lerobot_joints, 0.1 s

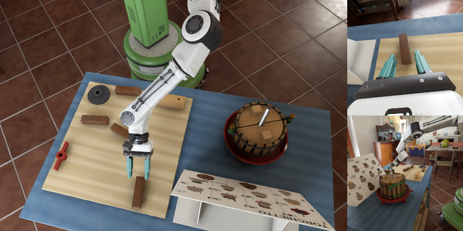R joints 38 79 121 61 -31 -44 82, 680 -615 73, 54 -55 -64, -72 -70 0, 50. Torso joints 487. Base. Camera 999 -658 1014, -39 27 -88, 65 76 -5
{"j1.pos": 37.6, "j2.pos": 79.0, "j3.pos": 120.8, "j4.pos": 61.2, "j5.pos": -31.1, "j6.pos": -44.3, "j7.pos": 82.3, "grip.pos": 54, "t1.pos": 487.1, "forward.pos": 0.0, "left.pos": 0.0, "turn_left.pos": 0.0}

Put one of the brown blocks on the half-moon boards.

{"j1.pos": 39.5, "j2.pos": 77.0, "j3.pos": 120.3, "j4.pos": 55.1, "j5.pos": -32.2, "j6.pos": -41.6, "j7.pos": 84.4, "grip.pos": 54, "t1.pos": 487.1, "forward.pos": 0.0, "left.pos": 0.0, "turn_left.pos": 0.0}
